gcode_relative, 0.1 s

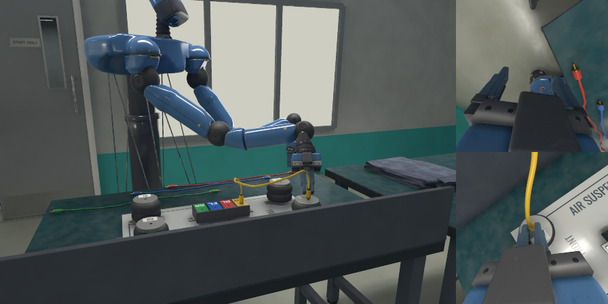R 744 -274 125, 22 -63 -74, -96 -29 -4, 13. L 556 354 34, 0 0 -100, 0 -100 0, 94. Base. Camera 901 -1280 499, -39 89 -24, 92 40 -1

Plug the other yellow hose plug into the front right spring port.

T1 G91 G1 X-0.4 Y-0.2 Z-3.5 A0.0 B0.3 C0.0 S0.2
